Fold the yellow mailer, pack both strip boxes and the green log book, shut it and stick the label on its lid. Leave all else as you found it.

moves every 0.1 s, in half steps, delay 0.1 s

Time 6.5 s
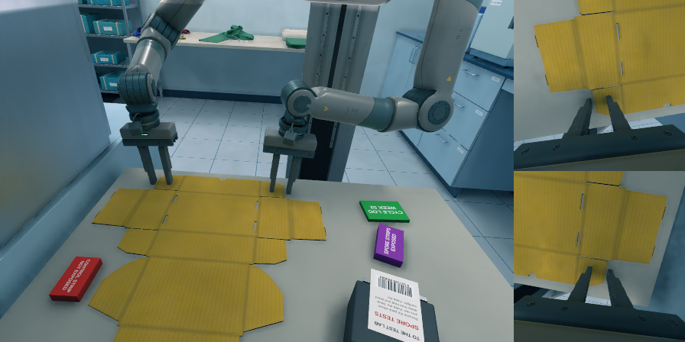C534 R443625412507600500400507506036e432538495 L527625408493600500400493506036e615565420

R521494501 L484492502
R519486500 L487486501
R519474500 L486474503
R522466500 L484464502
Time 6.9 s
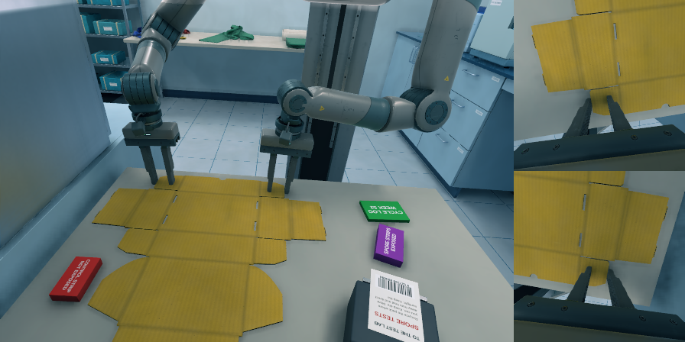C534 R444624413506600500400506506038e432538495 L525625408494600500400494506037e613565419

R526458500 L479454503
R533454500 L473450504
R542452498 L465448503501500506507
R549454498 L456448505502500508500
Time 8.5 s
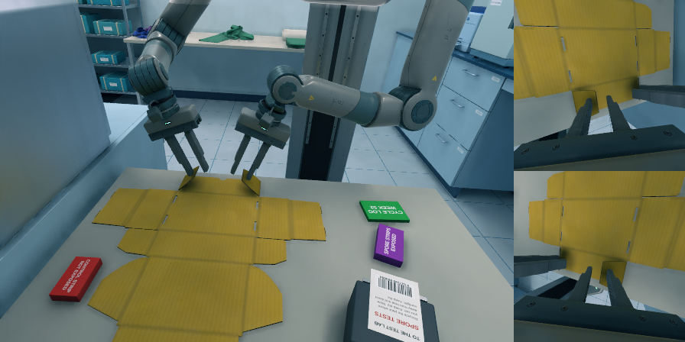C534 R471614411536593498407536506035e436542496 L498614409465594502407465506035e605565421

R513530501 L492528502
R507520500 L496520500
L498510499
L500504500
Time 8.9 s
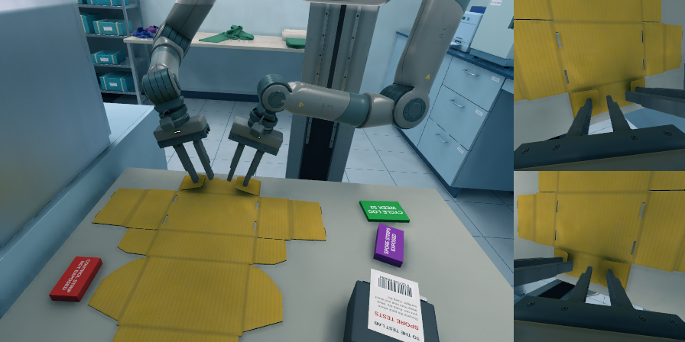C534 R473620411531595498405531506035e440545496 L496620410469595502405469506035e600564422

hold
L502500501
hold
hold
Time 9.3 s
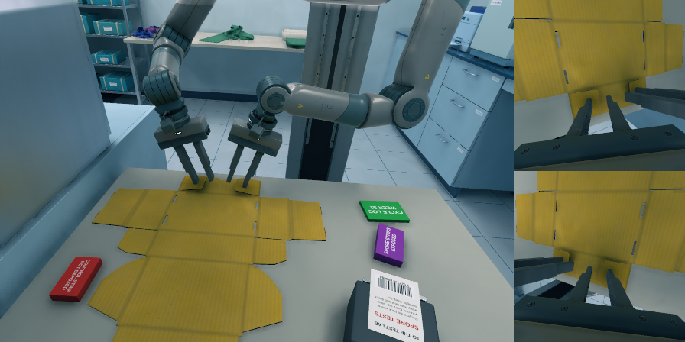C534 R473621411531595498405531506035e440545496 L496620409469595502405469506035e600564422

hold
hold
R503500499
hold
hold
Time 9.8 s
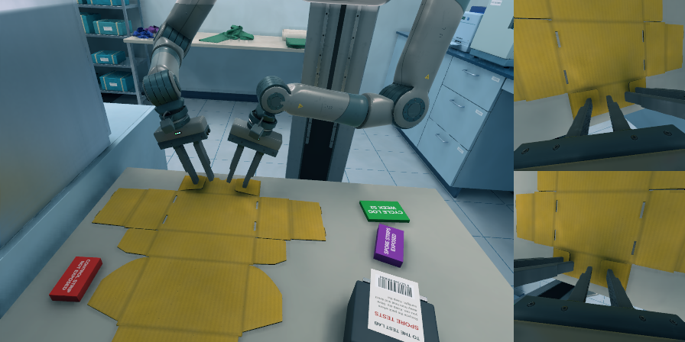C534 R473621411531595498405531506035e440545496 L496620409469595502405469506035e600564422

hold
R500496500 L504496500
R492482502501500506500 L512482500499500497500
R480466501501500510500 L523466501498500492500
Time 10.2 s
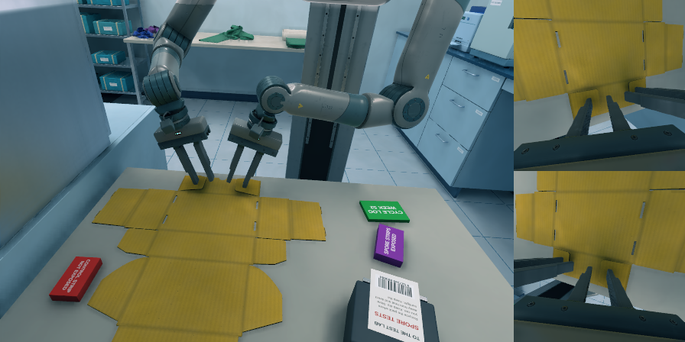C534 R473620411531595498405531506035e440545495 L496620409469595502405469506034e600564422

R467456503501500517500 L537456498499500483500e489494484
R459454504502500523500 L546458499496498476500e484492480
R463448505501500520500 L548474500486498477500
R469442497 L546490506473496480500
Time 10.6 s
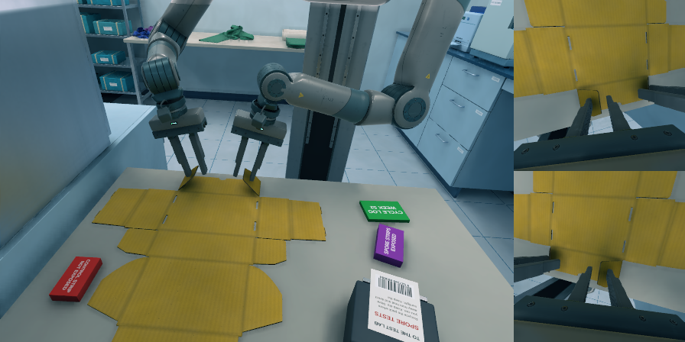C534 R468614411522598498403522506036e437542495 L502614409478598501403478506035e600564420

R460444474502500508500 L547502509463496483500
R447456446500500507500 L545504512459494483500
R433476423502500508500 L544504509458494484500
R426494412502500508500 L540502509461496487465
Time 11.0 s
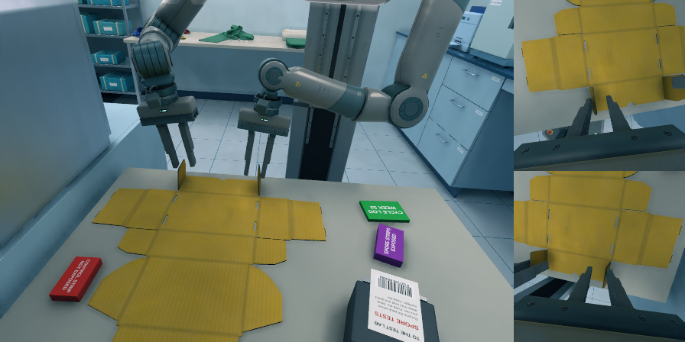C534 R460606406516599499402516506035e432539491 L509614411489597481401490506035e600564422

R423508410502500508500 L530500505472498489500
R420520415500500507500 L519500503487498494500
R420538429499500509500 L508496498504500498500
R420556446499500509500 L504494493518500498500
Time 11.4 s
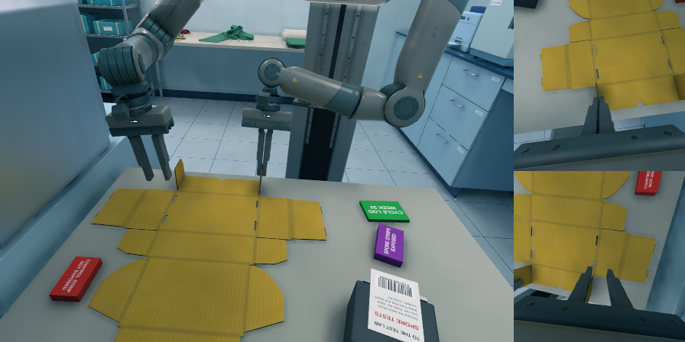C534 R447608391512599500401512506035e431539477 L513614411494594467400496506002e600565425

R434562469499500509500 L501490487531500496500
R451556487 L501486484540500497500e485492469
R471536498 L500486481547500497500e482490465
L500486481549500498500e482488462
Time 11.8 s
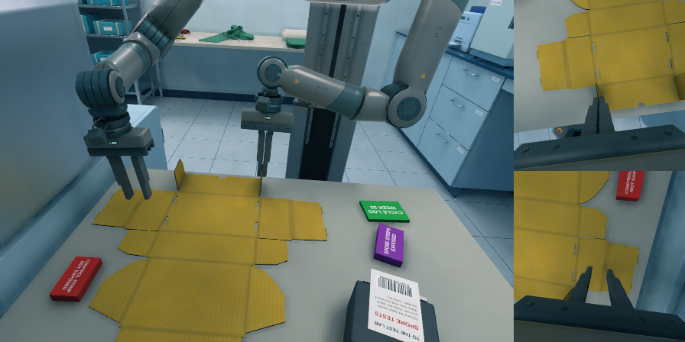C534 R437617385509600500401509506035e432539470 L513613409496599483400497505002e599564423

L501488479550500497500
L501490479550498497500
L501492477550498497500
L501494477550500497500
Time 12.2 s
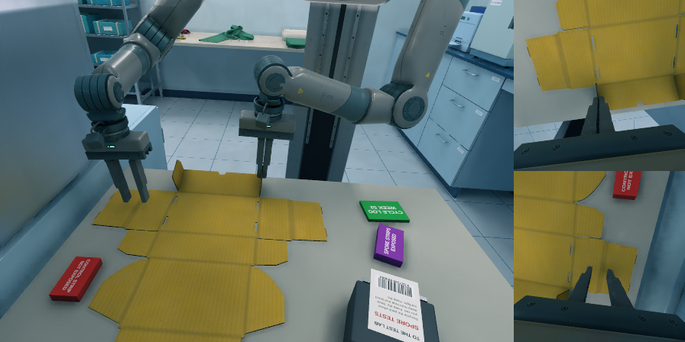C534 R435619385508600500401508506035e432540470 L513611405497599511400497505002e596562417

L501496477550500497500e471476445
L501498477548500495500e475470432
L502500475548500495500e478466419
L502504475547500497500e477462418
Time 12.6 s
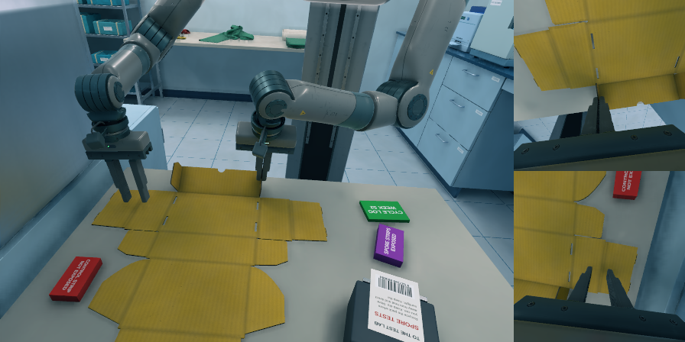C534 R435619385508600500401508506035e432540470 L513610402499592539400497504002e592559409

L502506475547500497500e473458420
L502508475547498497500e468452424
L502512475545498496500e457446427
L502514475544500495500e445440434
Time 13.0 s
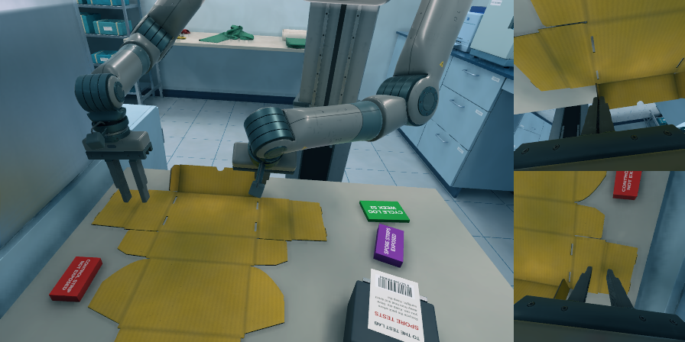C534 R436619385508600500401508506035e432540470 L512610397500577564400498503002e588552396

L501516477538500496500e430438445
L503516481533500497520
R502498501 L503514488520498499500
hold
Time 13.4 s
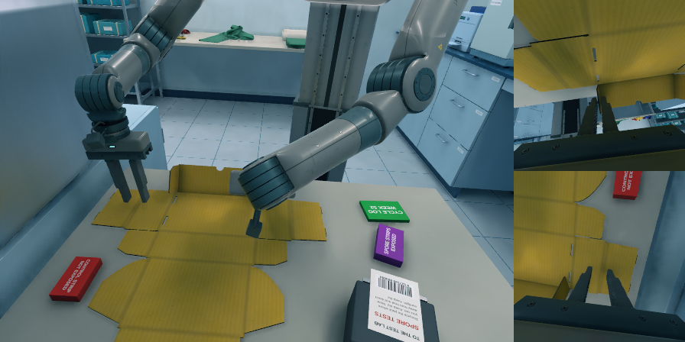C534 R435619385508600500401508506035e432540470 L512612394501558581400499503021e578542386

L503500499500500500500
L506498499496500500500
L504492486488500500500
L504484472480500501500
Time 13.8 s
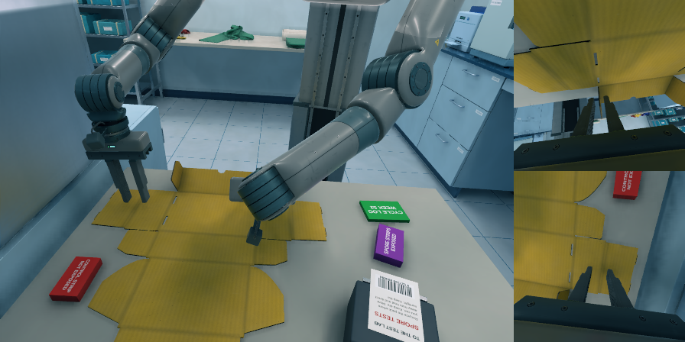C534 R436619385508600500401508506035e432540470 L512612393501557582400499502022e574540385

L517476456469500504500
L533474452461500506503e592526479
L557478460455500507500e624526471
L571486475453500506500e634524473
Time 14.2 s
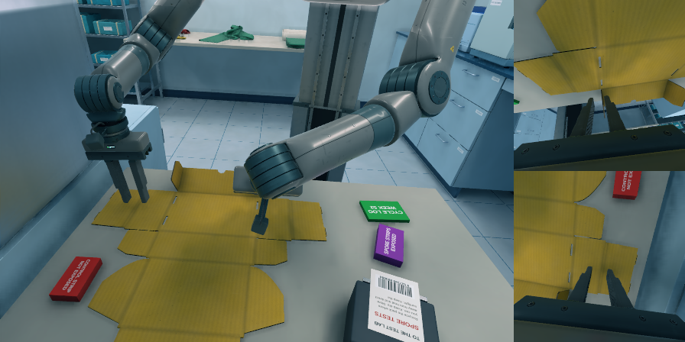C534 R435619385508600500401508506035e432540470 L515609386500571570400498502025e583543384

L581490486455500507500e634524484
L584494492455500507505e626522496
L584498492455500507500
L582502491455498507500
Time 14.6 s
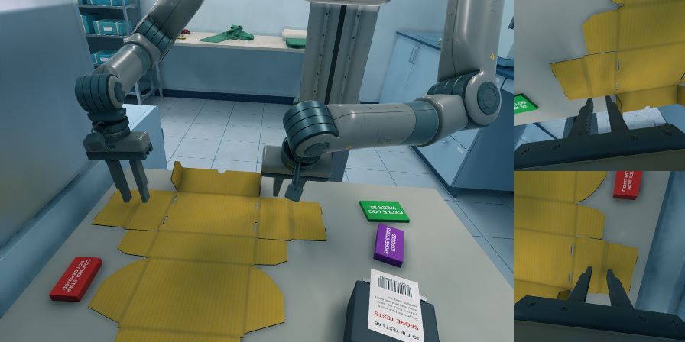C534 R436619385508600500401508506035e432540470 L528608383497587549400495503030e606547381

L581514488456498505500
L578524486455500504504
L574538486455500504500
L564548486455500507500
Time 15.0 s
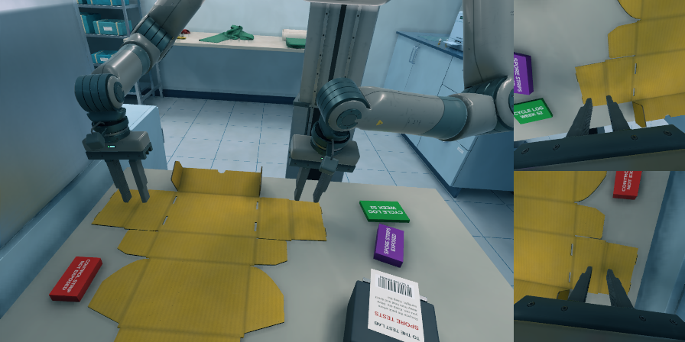C534 R436619385508600500401508506035e432540470 L541610381495597524400494504034e625550384

L550548489461500506500
L534540491469500504500
L520524494482500502500
hold
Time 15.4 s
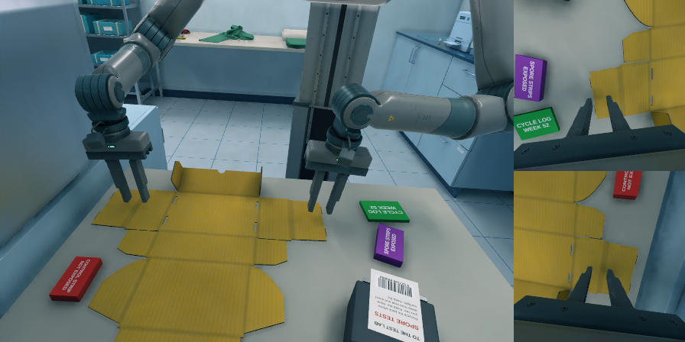C534 R436619385508600500401508506035e432540470 L549618379492600503400492506034e637552389

L506504499497500501500
L502500501
hold
hold
hold
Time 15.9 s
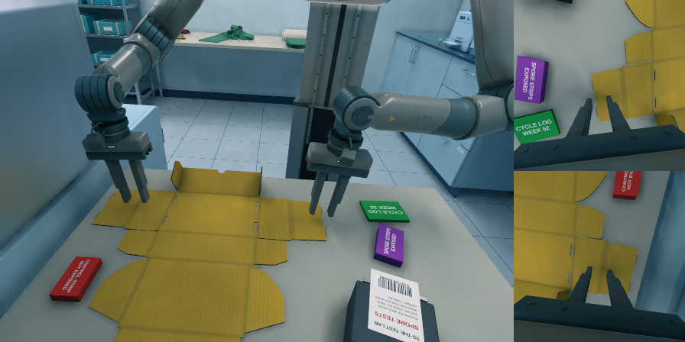C534 R436619385508600500401508506035e432540470 L549619379492600501400492506034e639552390

hold
R503496502
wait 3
R502514497499498502500 L501518498
R502532494 L502534497
R504542493 L502540497
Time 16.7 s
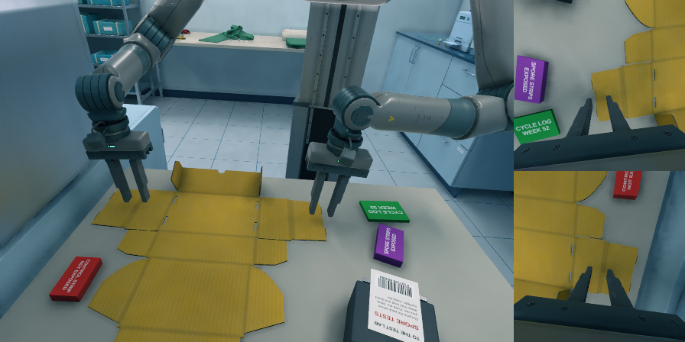C534 R436619385508600500401508506035e432540470 L549619379492600501400492506034e639552390

R502538497 L501530498
R503524499 L496516500
L489506502
L483500501
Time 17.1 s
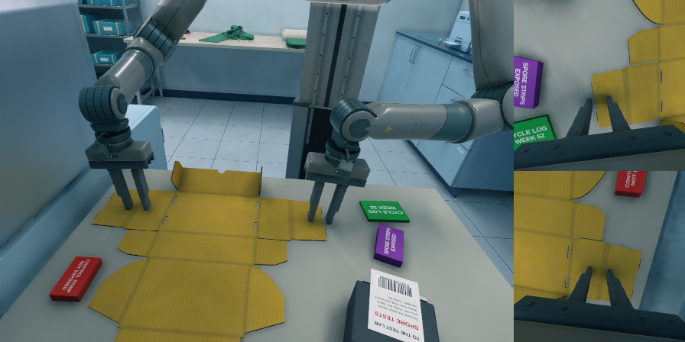C534 R436624384507600499400507505035e434541469 L549625378492600501400492506034e638553392

L479498503
L483492501
L490486501
L490472501
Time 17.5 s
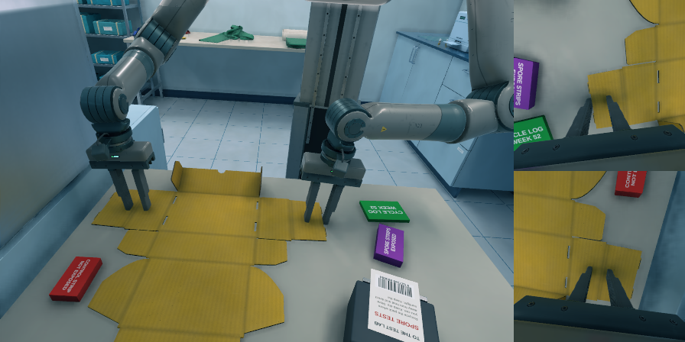C534 R436624384506600499400507505035e435541468 L547625378493600501400493506035e635553392

L489462502
L482452502
L473448504e481492481
L462444504
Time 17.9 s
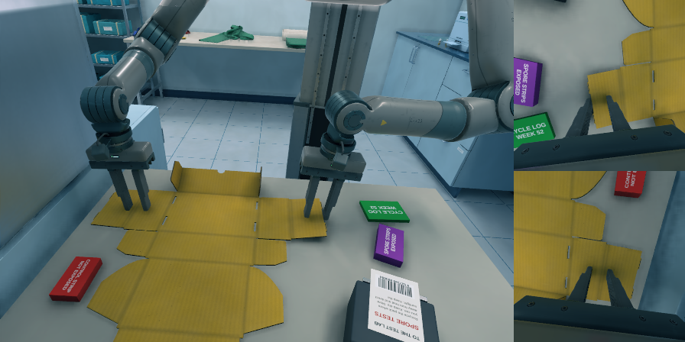C534 R436624384506600499400506505036e435541468 L546620378493600501400493506035e634553390

R505512503 L449442505
L435446505500500504500
L421454508501500510500
L409472508501500513500
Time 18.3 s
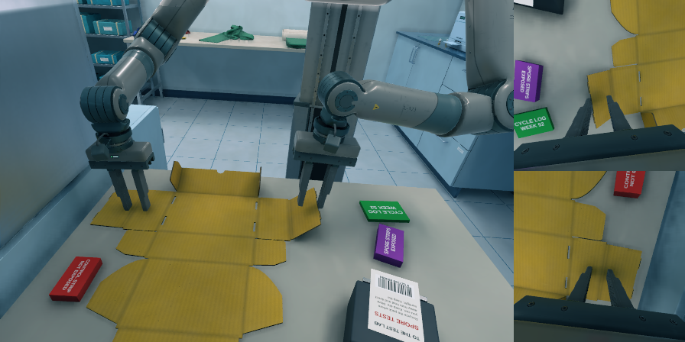C534 R435624384506600499400506505036e435541468 L540611379494600501400494506036e628552387

L412486507500500514514
L446488506500500512500
L493482503500500507539
L536486500
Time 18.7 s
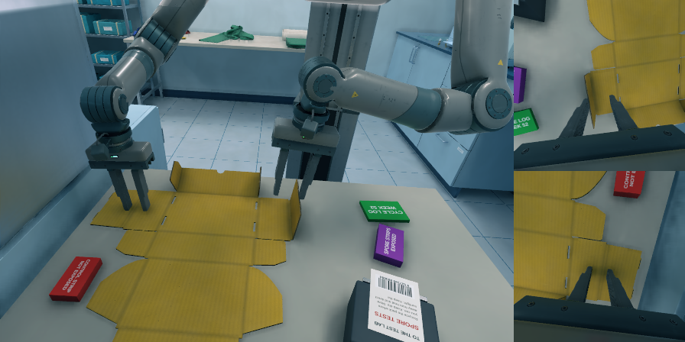C534 R435624384506600499400506505035e435541468 L527606379488599500401488505050e618552387

L559496498
L572520496501500503500e579496503
L570542495
L550558497
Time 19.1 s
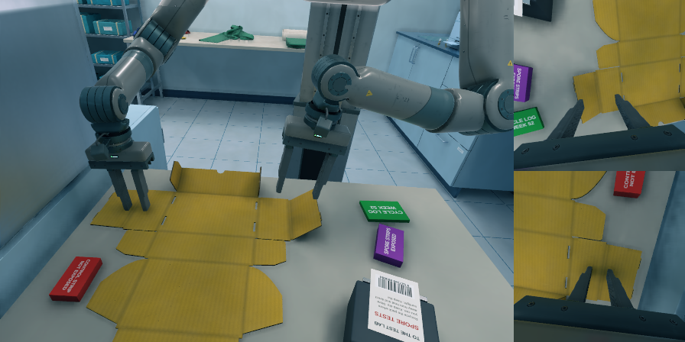C534 R435624384506600499400506505036e434541468 L534605379486599501401486506075e626552387

L522560500
L484540502499500494500
L459514504499500487485
L450494503499500480500
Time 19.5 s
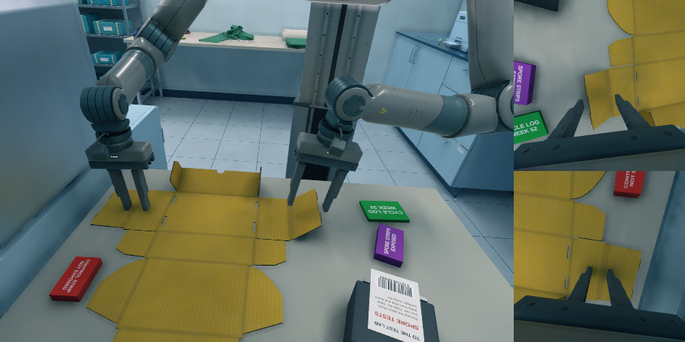C534 R435624384506600499400506505036e434541468 L540615379486599501401486505075e633553390

L457488503498500477465
L476492504498500482500
L493496500
hold
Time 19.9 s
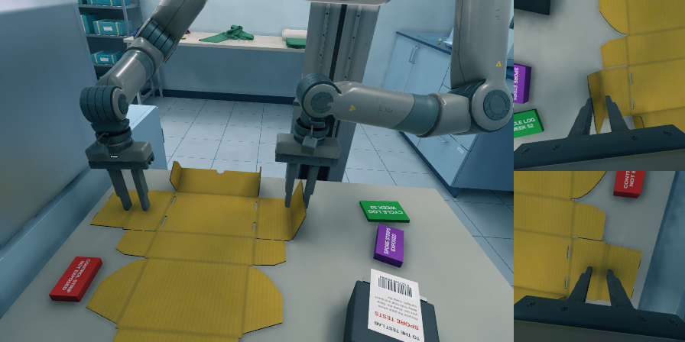C534 R435624384506600499400506505036e435541468 L533614379498600500400498506030e618553388

hold
hold
L502498501500500500470
hold
